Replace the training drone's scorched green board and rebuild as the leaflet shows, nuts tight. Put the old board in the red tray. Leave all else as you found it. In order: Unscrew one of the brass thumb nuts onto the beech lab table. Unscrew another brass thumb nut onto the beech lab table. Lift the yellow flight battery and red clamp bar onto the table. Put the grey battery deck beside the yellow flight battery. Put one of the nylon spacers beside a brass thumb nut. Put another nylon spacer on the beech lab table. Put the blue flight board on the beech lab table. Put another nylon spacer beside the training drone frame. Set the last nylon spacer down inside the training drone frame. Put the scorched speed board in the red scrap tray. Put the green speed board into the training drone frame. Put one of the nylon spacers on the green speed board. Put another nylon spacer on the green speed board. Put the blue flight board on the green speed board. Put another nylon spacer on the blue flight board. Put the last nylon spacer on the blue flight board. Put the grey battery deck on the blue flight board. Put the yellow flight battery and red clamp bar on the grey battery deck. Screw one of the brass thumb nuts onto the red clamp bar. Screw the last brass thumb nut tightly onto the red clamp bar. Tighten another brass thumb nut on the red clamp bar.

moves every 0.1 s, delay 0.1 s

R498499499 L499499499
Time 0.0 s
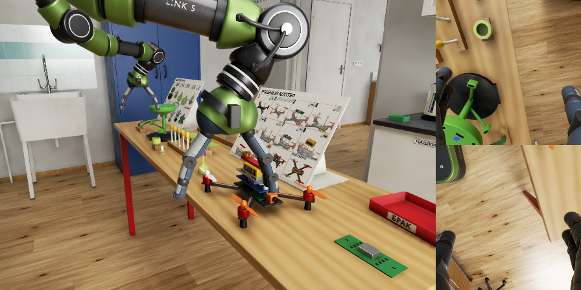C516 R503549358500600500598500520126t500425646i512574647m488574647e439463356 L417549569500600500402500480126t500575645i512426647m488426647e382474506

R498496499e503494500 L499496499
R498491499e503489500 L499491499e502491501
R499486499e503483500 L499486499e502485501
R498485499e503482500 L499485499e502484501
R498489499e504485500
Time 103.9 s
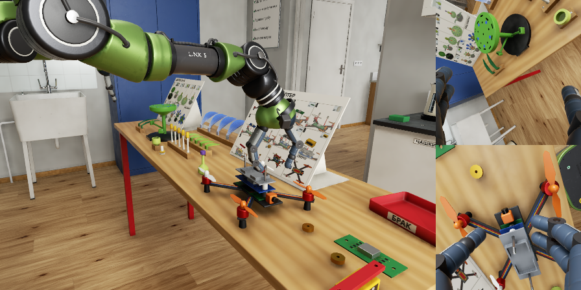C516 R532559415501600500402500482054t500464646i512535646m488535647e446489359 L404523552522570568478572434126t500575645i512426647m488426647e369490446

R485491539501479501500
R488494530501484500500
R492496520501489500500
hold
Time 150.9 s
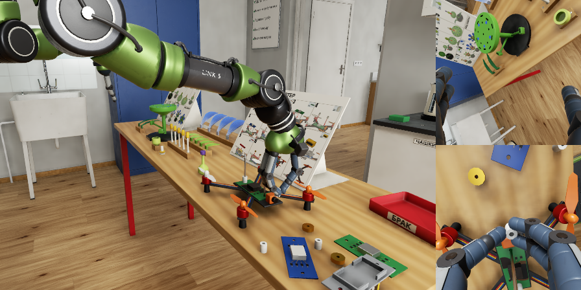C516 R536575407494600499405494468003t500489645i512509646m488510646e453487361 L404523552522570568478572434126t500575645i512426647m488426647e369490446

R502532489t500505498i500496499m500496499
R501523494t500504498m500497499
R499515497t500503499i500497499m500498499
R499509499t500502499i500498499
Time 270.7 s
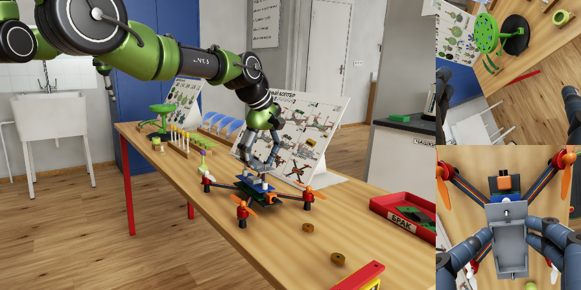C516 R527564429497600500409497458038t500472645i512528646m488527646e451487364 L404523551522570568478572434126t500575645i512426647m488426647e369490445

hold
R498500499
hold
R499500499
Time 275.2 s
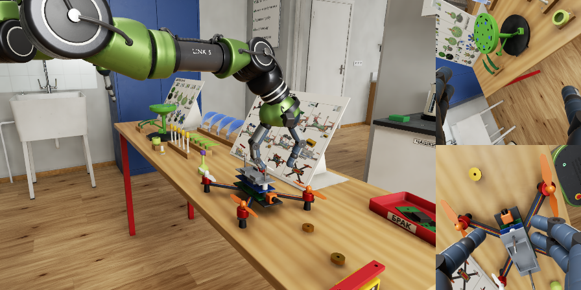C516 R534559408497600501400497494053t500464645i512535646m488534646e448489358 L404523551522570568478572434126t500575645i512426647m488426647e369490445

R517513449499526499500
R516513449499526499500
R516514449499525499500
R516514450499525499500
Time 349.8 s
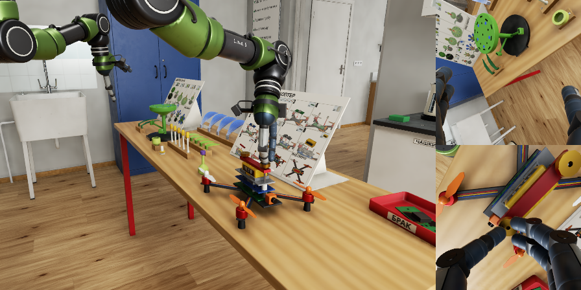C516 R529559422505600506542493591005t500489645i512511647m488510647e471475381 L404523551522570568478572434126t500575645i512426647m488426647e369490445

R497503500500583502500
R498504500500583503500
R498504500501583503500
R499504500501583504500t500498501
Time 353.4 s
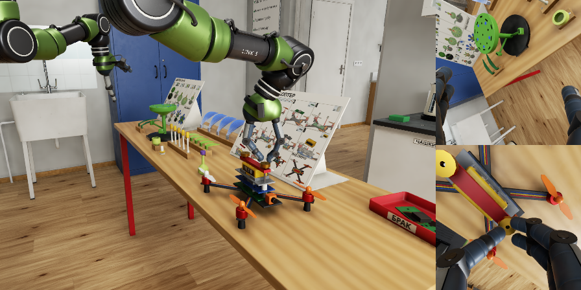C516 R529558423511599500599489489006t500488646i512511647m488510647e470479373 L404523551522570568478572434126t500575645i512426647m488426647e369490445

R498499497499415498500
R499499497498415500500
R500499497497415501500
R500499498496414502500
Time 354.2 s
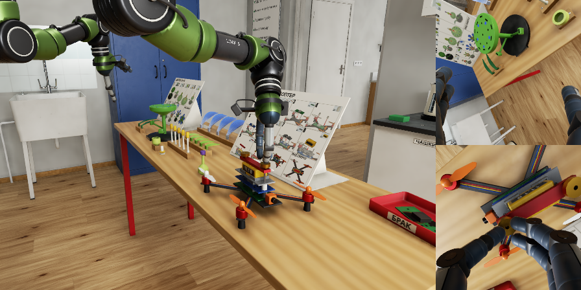C516 R529557422500600509491491599006t500488646i512511647m488510647e466479378 L404523551522570568478572434126t500575645i512426647m488426647e369490445

R500499499494415496500
R500499499497415497500
R500499499499414497500
R500499499500415498500
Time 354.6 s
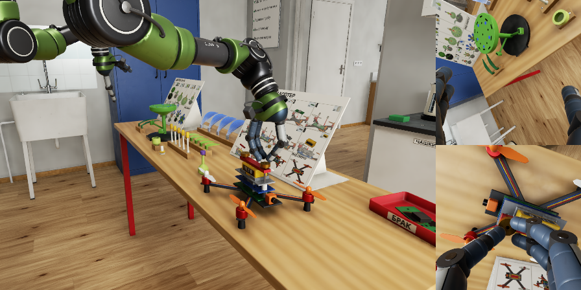C516 R529557423496600502418496556006t500488646i512511647m488510647e457484373 L404523551522570568478572434126t500575645i512426647m488426647e369490445

R501499499501418498500
R501498500502424498500
R502500501503436498500
R502504501503456498500
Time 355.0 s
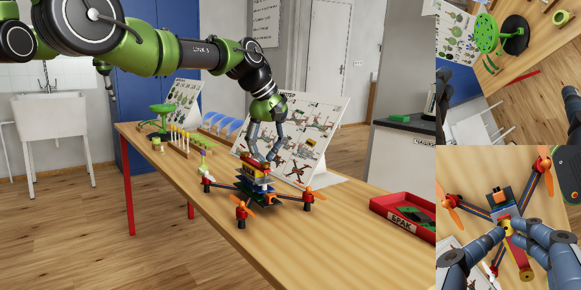C516 R528558422496600498403495476006t500488646i512511647m488510647e450487364 L404523551522570568478572434126t500575645i512426647m488426647e369490445

R501507501502478498500
R501506499502496498500
R500504499501512499500
R499503498501532500500i500499500
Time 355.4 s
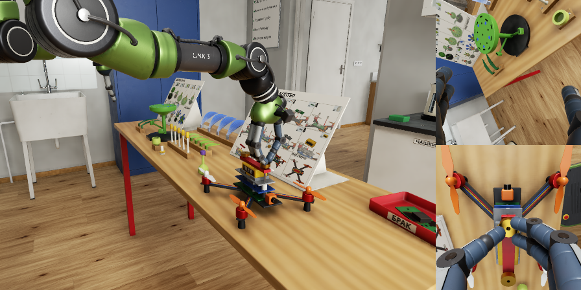C516 R529559423498600499412498452006t500488646i512511647m488511647e449488361 L404523551522570568478572434126t500575645i512426647m488426647e369490445

R499503498500549500500
R499503499500564500500t500501500
R500502499500574500500
R500502499500580499500
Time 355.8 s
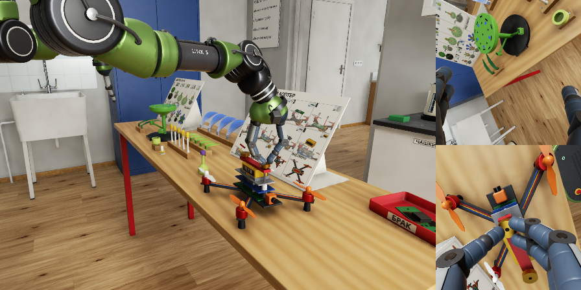C516 R529559422497600500400497497005t500487646i512509646m488510646e450487363 L404523551522570568478572434126t500575645i512426647m488426647e369490445

R500502498499583499500i500502500
R500502498499583499500t500502500i500502501
R500502497500583500500i500503501
R499502497501583501500i500502501
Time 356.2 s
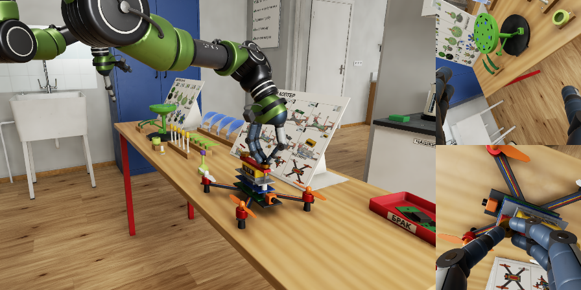C516 R529559423498600503431496572005t500488646i512510646m488510646e457484372 L404523551522570568478572434126t500575645i512426647m488426647e369490445

R499502497501584501500t500502499m500501500
R498502497501584501500t500502499
R498502498501583501500
R497502498501583501500
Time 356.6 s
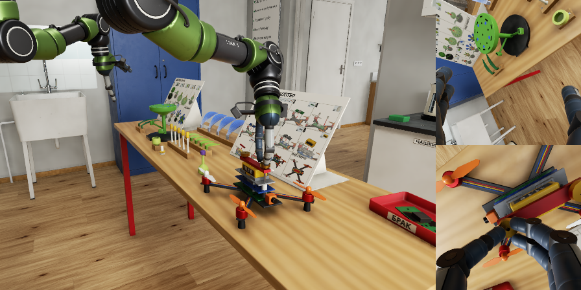C516 R529559423502600506509493599005t500488645i512510646m488511646e467478380 L404523551522570568478572434126t500575645i512426647m488426647e369490445

R497502498501583501500
R497502499500583501500t500502500
R498502499499583502500
R498502500499583503500t500502500m500499500
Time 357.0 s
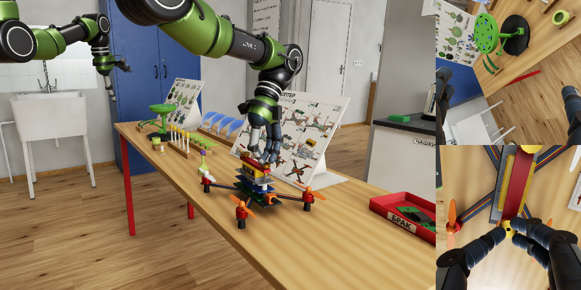C516 R529559423507600504586492550005t500489645i512511647m488511646e475474380 L404523551522570568478572434126t500575645i512426647m488426647e369490445

R499502500500583503500
R499502500500584504500
R499502499501584504500
R499502499502584504500
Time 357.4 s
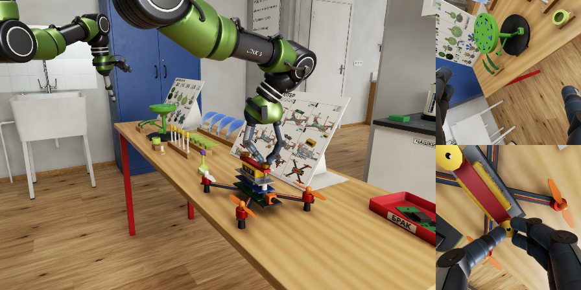C516 R529559423506600498595494469005t500489645i512511646m488511646e473477374 L404523551522570568478572434126t500575645i512426647m488426647e369490445

R499502499503583504500
R499502499503583503500
R499502499503583502500
R498502499502584501500
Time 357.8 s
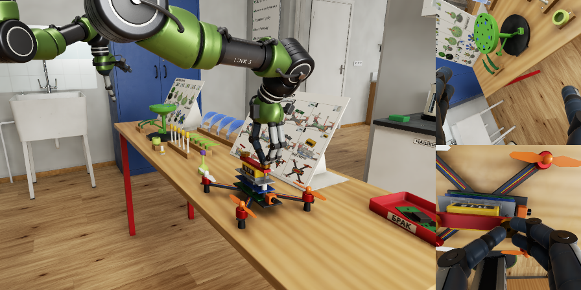C516 R529559423501600497539496408005t500489646i512510646m488511646e463484366 L404523551522570568478572434126t500575645i512426647m488426647e369490445

R498502499502583500500
R498502499502579500500
R498502499502574500500m500500501
R499502500502561499500i500502502
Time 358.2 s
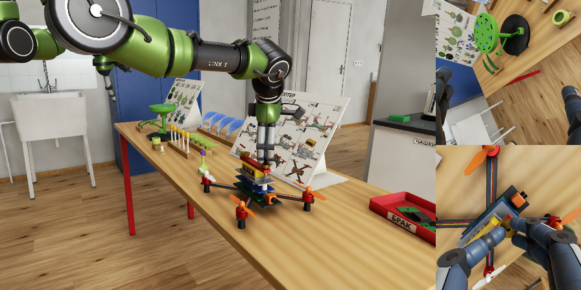C516 R529559423499600497467496406005t500488646i512510646m488510646e454487362 L404523551522570568478572434126t500575645i512426647m488426647e369490445

R499502500502541499500
Rt500502499
Rt500501499
Ri500502501
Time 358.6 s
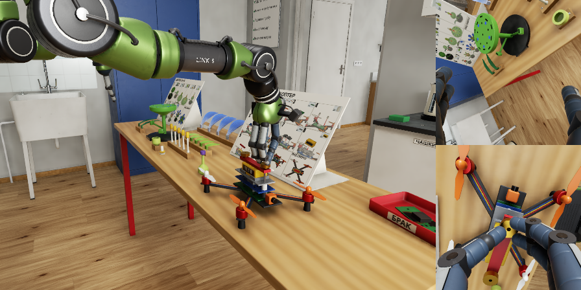C516 R529559423498600499431498428005t500489645i512510647m488511647e450488360 L404523551522570568478572434126t500575645i512426647m488426647e369490445

R498503500500502500500
Rt500499501
hold
Ri500502500m500499499
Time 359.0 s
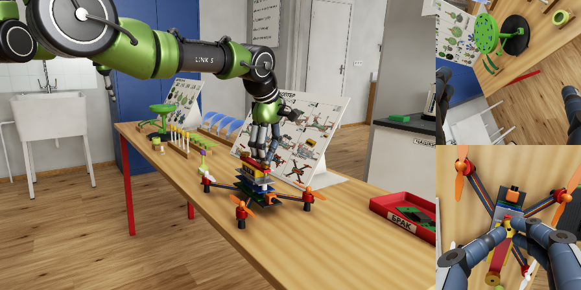C516 R529559423499600499429498429005t500489645i512511647m488511647e449488360 L404523551522570568478572434126t500575645i512426647m488426647e369490445

hold
hold
R498498499m500498500
R498495499501497501500
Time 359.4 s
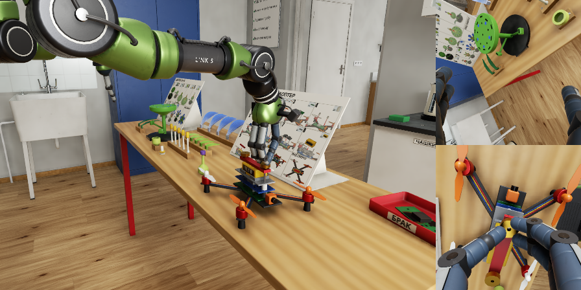C516 R529559423499600499429498429005t500489646i512511646m488511646e449488360 L404523551522570568478572434126t500575645i512426647m488426647e369490445

R498494499500484501500
R499494499500467500500i500500501m500501500
R499496499500449500500i500499500m500501500
R499498500501436500500
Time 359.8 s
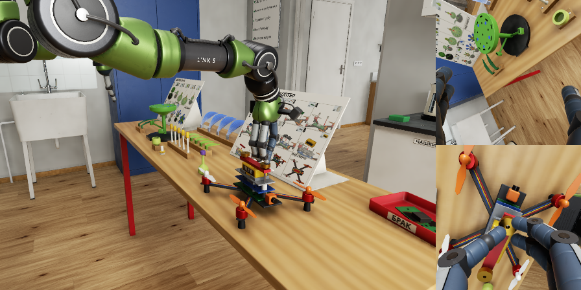C516 R529558423498600497449497414005t500489646i512512647m488510647e450488360 L404523551522570568478572434126t500575645i512426647m488426647e369490445

R499499500501426500500
R500498501502420500500i500499499
R500498501501416500500
R499498501500415500500
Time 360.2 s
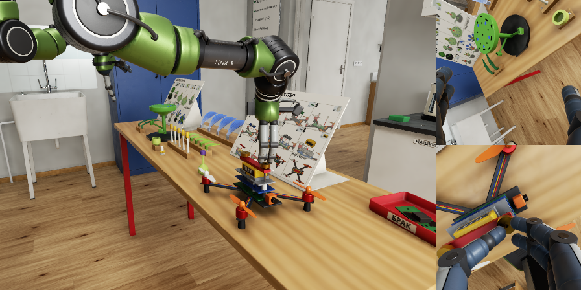C516 R529558422500600496514496401005t500489646i512511647m488510647e456486363 L404523551522570568478572434126t500575645i512426647m488426647e369490445

R498498500498415499500
R497498500497415498500
R497498499497415497500
R497498498498414496500
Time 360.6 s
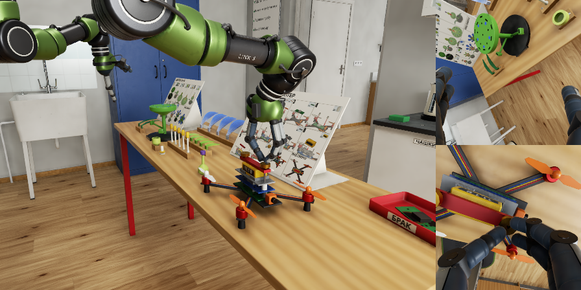C516 R529558423506600497585493448005t500489646i512510646m488510647e468481370 L404523551522570568478572434126t500575645i512426647m488426647e369490445

R498498498498414497500
R498498497499415497500
R499499497499415499500
R499499497498415500500
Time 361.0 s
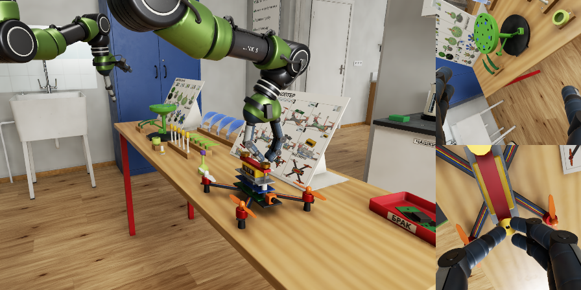C516 R529558423511599504594488533005t500489646i512510646m488510647e472477376 L404523551522570568478572434126t500575645i512426647m488426647e369490445

R500499497497415501500
R500499498496415501500
R500499498495414500500
R500499498493414500500
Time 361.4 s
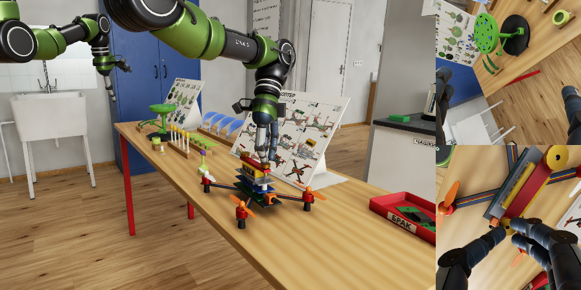C516 R529558423503599510524490596005t500489646i512510646m488510647e468478379 L404523551522570568478572434126t500575645i512426647m488426647e369490445

R500499499493414498500
R500499499493415497500
R500498499495415496500
R501498499497415497500
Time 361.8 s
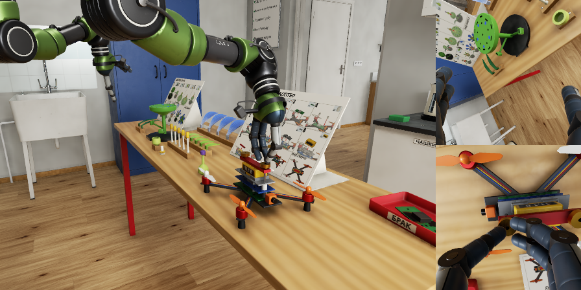C516 R529558423497600504450495586005t500489646i512511646m488510647e462481377 L404523551522570568478572434126t500575645i512426647m488426647e369490445

R501499499499414497500
R501499499500414498500
R501499499501418498500
R501498500502424498500
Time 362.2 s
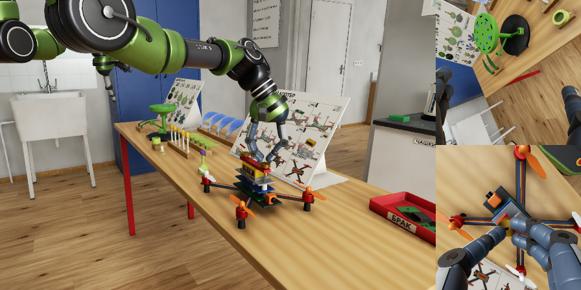C516 R529558422495600500401496515005t500489646i512511646m488510647e453486368 L404523551522570568478572434126t500575645i512426647m488426647e369490445

R502499501503436497500
R502504501503456497500
R502506500502477498500
R501506499501496499500
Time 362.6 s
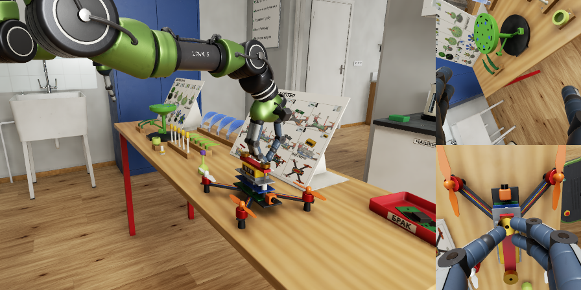C516 R529558423498600499412497453005t500489646i512511646m488510647e449488361 L404523551522570568478572434126t500575645i512426647m488426647e369490445

R500504499501512500500
R499503498501532500500
R498503498500549500500t500498500
R499503497500564500500
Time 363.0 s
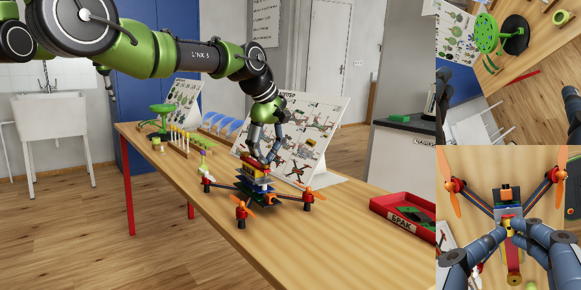C516 R529559423498600500406498465004t500490645i512511646m488510647e449488361 L404523551522570568478572434126t500575645i512426647m488426647e369490445

R499503497500574500500t500498500
R500503497500580500500t500499501
R499503497499583499500
R499503497499584500500
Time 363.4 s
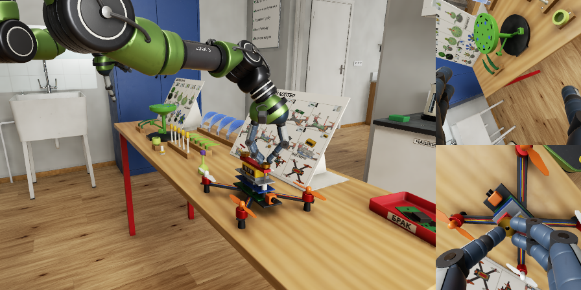C516 R529559423498600503411497546005t500488645i512511646m488510647e455485370 L404523551522570568478572434126t500575645i512426647m488426647e369490445

R499503496500584501500
R498503496501584502500
R498503496501583502500
R497503497501583502500
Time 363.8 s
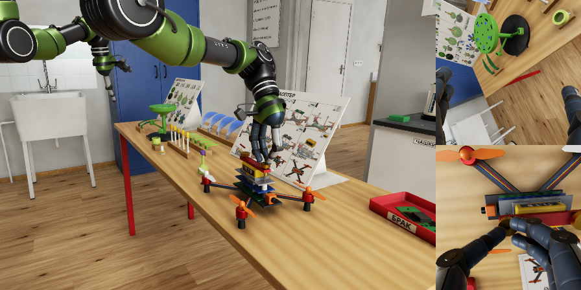C516 R529559423500600506467495594005t500489645i512511646m488510647e462481377 L404523551522570568478572434126t500575645i512426647m488426647e369490445

R497503497501583501500t500499502
R496503498501583501500
R496504498501583501500
R497504499500583501500
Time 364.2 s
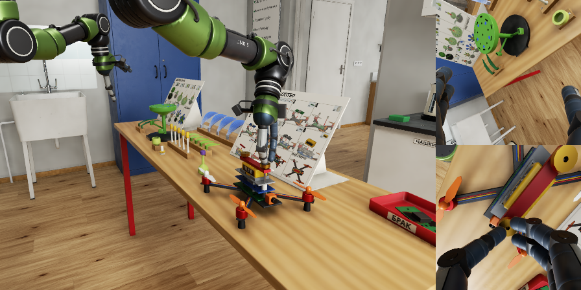C516 R529559423505600506557492581004t500489645i512511646m488510647e473475381 L404523551522570568478572434126t500575645i512426647m488426647e369490445

R498504499500583502500t500498501
R498504499500583503500
R499504500500584503500t500497501
R499504500500584504500t500496502
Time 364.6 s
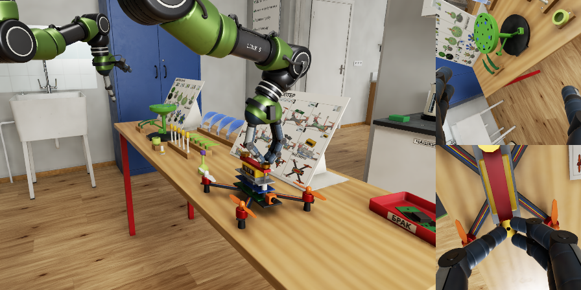C516 R529559423507600501597493521004t500490645i512511646m488510647e475474379 L404523551522570568478572434126t500575645i512426647m488426647e369490445

R499503499501584504500
R499503499502583504500
R499503499503583503500t500496502
R498503499502583502500
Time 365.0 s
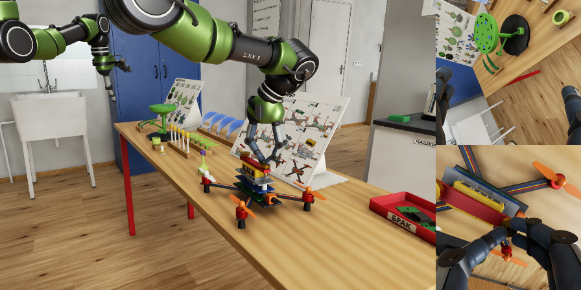C516 R529559423503600497580495440004t500490645i512511646m488510647e471479372 L404523551522570568478572434126t500575645i512426647m488426647e369490445

R499503499502584501500t500495502
R498503499502584501500
R499503499502583500500
R499503499502579500500t500495502
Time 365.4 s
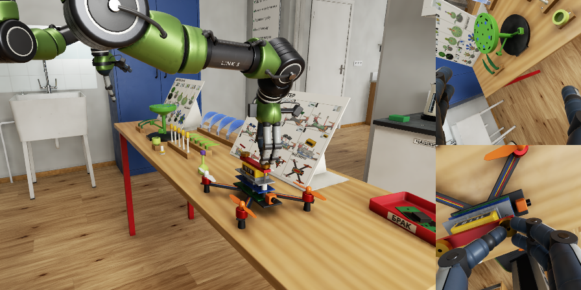C516 R529559423500600497508497400004t500489645i512511646m488510647e460485364 L404523551522570568478572434126t500575645i512426647m488426647e369490445

R499503499501574499500t500495502
R499503500501561499500t500495502
R500503500501541499500
hold
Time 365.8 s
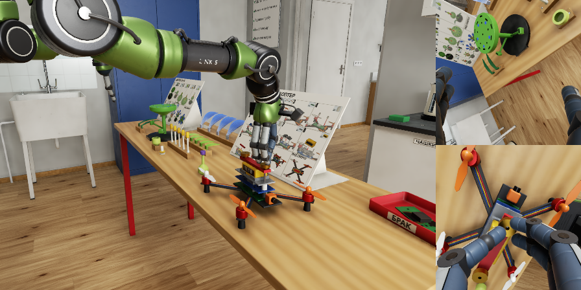C516 R529559423498600498439497421005t500489646i512511646m488510647e451488361 L404523551522570568478572434126t500575645i512426647m488426647e369490445

R500503500
hold
R500503499500502500500t500494502
hold
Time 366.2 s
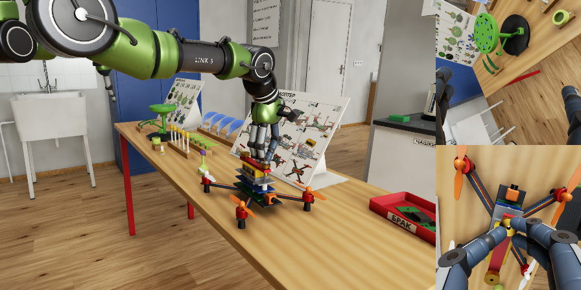C516 R529559423498600499430498429004t500490645i512511646m488510647e449488360 L404523551522570568478572434126t500575645i512426647m488426647e369490445

Rt500493502
hold
R500501498t500485501i500507500m500508500
R500498498t500479501i500511500m500511500
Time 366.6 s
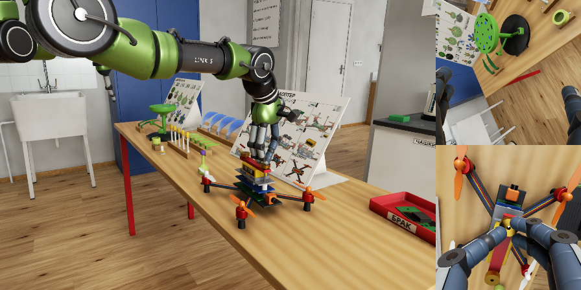C516 R529559423499600499429498429004t500489645i512511646m488511647e449488360 L404523551522570568478572434126t500575645i512426647m488426647e369490445

R500496499500496500500t500480501
R500494500500485500500t500497499
R498495499500470500500t500505499
R498497499500453500500
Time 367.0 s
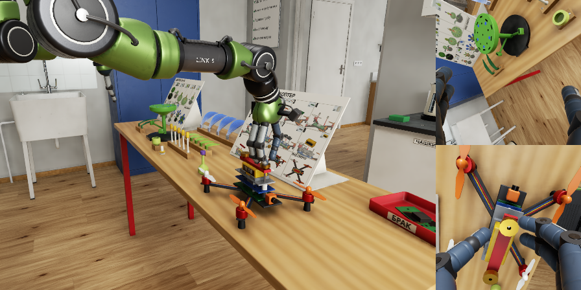C516 R529558423498600498438498422031t500473646i512521646m488521647e449488360 L404523551522570568478572434126t500575645i512426647m488426647e369490445

R498498499500439500500t500504500
R499499500501429500500
R500499501501424500500
R500500501502421501500
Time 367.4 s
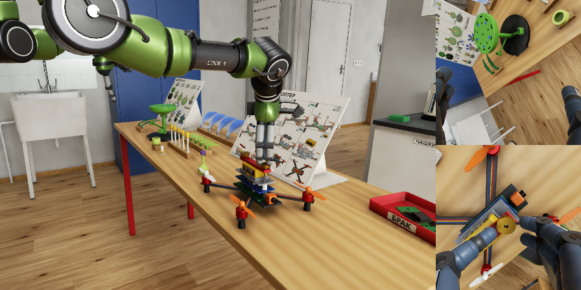C516 R529558422500600496499496400027t500477645i512521646m488521647e456486362 L404523551522570568478572434126t500575645i512426647m488426647e369490445

R500501501501420501500
R499502500500419500500
R498502500499419499500
R497502499499419499500
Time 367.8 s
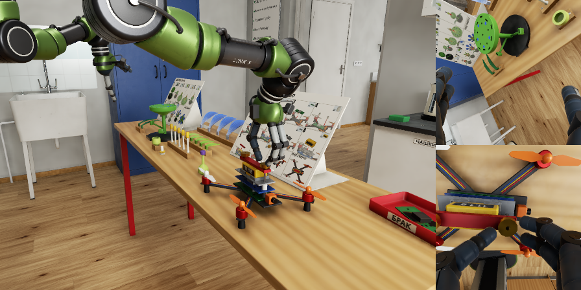C516 R529559423503600497566496425027t500477645i512521646m488521647e465482367 L404523551522570568478572434126t500575645i512426647m488426647e369490445

R497501499498420499500
R498500498498420499500
R498499498499420499500
R498499497499420499500
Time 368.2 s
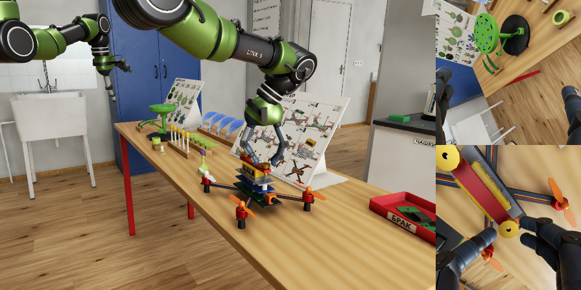C516 R529560423507600500600493498027t500477645i512521646m488521647e474477375 L404523551522570568478572434126t500575645i512426647m488426647e369490445

R499498497499420500500
R499499497499419500500
R500498498498419501500
R500499499497419501500
